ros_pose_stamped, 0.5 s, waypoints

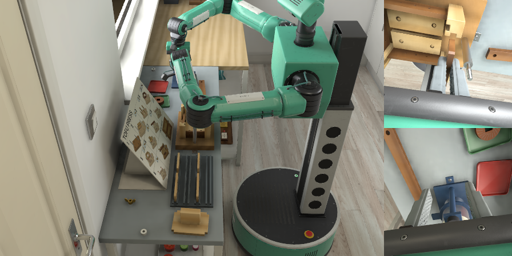R 583 -246 180, 0 0 -100, 100 0 0, 50. L 511 -19 144, -22 0 -98, 0 -100 0, 7. Base. Camera 438 1539 1219, 4 -78 -63, -100 -4 -1
right_pose: {position: {x: 0.5832, y: -0.2458, z: 0.1800}, orientation: {x: 0.707, y: 0.707, z: 0.000, w: 0.000}}
right_gripper: {position: 0.0502}
left_pose: {position: {x: 0.5106, y: -0.0185, z: 0.1442}, orientation: {x: 0.994, y: 0.002, z: -0.109, w: 0.001}}
left_gripper: {position: 0.0068}
base: {forward: 0.0000, left: 0.0000, turn_left: 0.000}

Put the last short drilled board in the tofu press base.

right_pose: {position: {x: 0.5832, y: -0.2459, z: 0.1800}, orientation: {x: 0.707, y: 0.707, z: -0.001, w: 0.001}}
left_pose: {position: {x: 0.5122, y: -0.0196, z: 0.1157}, orientation: {x: 0.994, y: 0.002, z: -0.105, w: -0.001}}
left_gripper: {position: 0.0000}
base: {forward: 0.0001, left: 0.0000, turn_left: 0.000}
